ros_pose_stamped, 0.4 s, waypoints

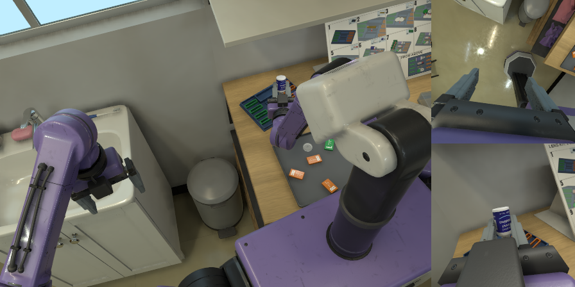R 656 -223 928, 89 -45 -3, -45 -89 0, 31. L 340 341 1205, 0 0 -100, 0 -100 0, 94. Base. Camera -71 197 1827, 56 -12 -82, -39 -91 -14
right_pose: {position: {x: 0.6557, y: -0.2231, z: 0.9277}, orientation: {x: 0.699, y: -0.166, z: 0.677, w: 0.161}}
right_gripper: {position: 0.0306}
left_pose: {position: {x: 0.3396, y: 0.3406, z: 1.2046}, orientation: {x: 1.000, y: 0.000, z: 0.000, w: 0.001}}
left_gripper: {position: 0.0940}
base: {forward: 0.0000, left: 0.0000, turn_left: 0.000}

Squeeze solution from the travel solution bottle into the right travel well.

right_pose: {position: {x: 0.6556, y: -0.2230, z: 0.9278}, orientation: {x: 0.698, y: -0.166, z: 0.677, w: 0.161}}
right_gripper: {position: 0.0010}
left_pose: {position: {x: 0.3396, y: 0.3405, z: 1.2047}, orientation: {x: 1.000, y: 0.000, z: 0.000, w: 0.001}}
